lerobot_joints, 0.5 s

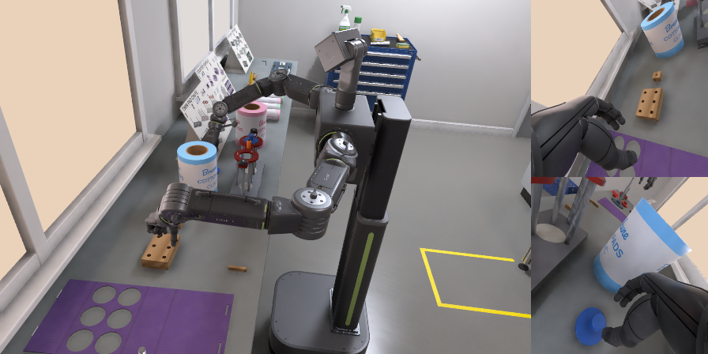R joints 90 51 -113 81 130 -46 -66, 551 -223 883, 0 0 -100, 26 97 0, 39, tips 13 13 104, 20 65 105, 5 65 105, -8 34 55, -18 33 50. L joints 108 80 -104 79 118 -67 -47, 505 478 1040, 0 0 -100, -77 64 0, 39, tips 12 -13 105, 20 -65 105, 6 -65 105, -9 -34 55, -18 -33 49. Torso joints 719. Base. Camera 201 1206 1735, 7 -84 -55, -99 -11 5
{"right_j1.pos": 90.3, "right_j2.pos": 50.6, "right_j3.pos": -112.8, "right_j4.pos": 81.2, "right_j5.pos": 130.4, "right_j6.pos": -45.7, "right_j7.pos": -66.1, "right_grip.pos": 49, "right_thumb_x.pos": 12.8, "right_thumb_y.pos": 13.5, "right_thumb_z.pos": 104.3, "right_index_x.pos": 19.5, "right_index_y.pos": 65.3, "right_index_z.pos": 105.4, "right_middle_x.pos": 5.1, "right_middle_y.pos": 65.3, "right_middle_z.pos": 105.2, "right_ring_x.pos": -8.5, "right_ring_y.pos": 33.5, "right_ring_z.pos": 55.4, "right_little_x.pos": -17.9, "right_little_y.pos": 32.8, "right_little_z.pos": 49.8, "left_j1.pos": 108.0, "left_j2.pos": 80.5, "left_j3.pos": -104.1, "left_j4.pos": 78.5, "left_j5.pos": 118.1, "left_j6.pos": -67.2, "left_j7.pos": -46.7, "left_grip.pos": 49, "left_thumb_x.pos": 12.2, "left_thumb_y.pos": -13.2, "left_thumb_z.pos": 104.6, "left_index_x.pos": 20.1, "left_index_y.pos": -64.9, "left_index_z.pos": 104.9, "left_middle_x.pos": 5.5, "left_middle_y.pos": -64.9, "left_middle_z.pos": 105.3, "left_ring_x.pos": -8.5, "left_ring_y.pos": -33.9, "left_ring_z.pos": 55.4, "left_little_x.pos": -18.3, "left_little_y.pos": -33.1, "left_little_z.pos": 49.5, "t1.pos": 718.7, "forward.pos": 0.0, "left.pos": 0.0, "turn_left.pos": 0.0}

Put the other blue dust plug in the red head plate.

{"right_j1.pos": 83.4, "right_j2.pos": 49.1, "right_j3.pos": -110.8, "right_j4.pos": 77.5, "right_j5.pos": 130.6, "right_j6.pos": -43.1, "right_j7.pos": -70.5, "right_grip.pos": 49, "right_thumb_x.pos": 12.9, "right_thumb_y.pos": 13.2, "right_thumb_z.pos": 104.3, "right_index_x.pos": 19.6, "right_index_y.pos": 65.5, "right_index_z.pos": 105.4, "right_middle_x.pos": 5.1, "right_middle_y.pos": 65.7, "right_middle_z.pos": 105.1, "right_ring_x.pos": -8.6, "right_ring_y.pos": 33.0, "right_ring_z.pos": 55.4, "right_little_x.pos": -17.2, "right_little_y.pos": 32.9, "right_little_z.pos": 49.8, "left_j1.pos": 108.0, "left_j2.pos": 80.5, "left_j3.pos": -104.1, "left_j4.pos": 78.6, "left_j5.pos": 118.1, "left_j6.pos": -67.2, "left_j7.pos": -46.7, "left_grip.pos": 49, "left_thumb_x.pos": 12.2, "left_thumb_y.pos": -13.1, "left_thumb_z.pos": 104.6, "left_index_x.pos": 20.1, "left_index_y.pos": -65.4, "left_index_z.pos": 104.9, "left_middle_x.pos": 5.5, "left_middle_y.pos": -64.0, "left_middle_z.pos": 105.2, "left_ring_x.pos": -8.5, "left_ring_y.pos": -33.9, "left_ring_z.pos": 55.5, "left_little_x.pos": -18.0, "left_little_y.pos": -33.2, "left_little_z.pos": 49.3, "t1.pos": 718.8, "forward.pos": 0.0, "left.pos": 0.0, "turn_left.pos": 0.0}
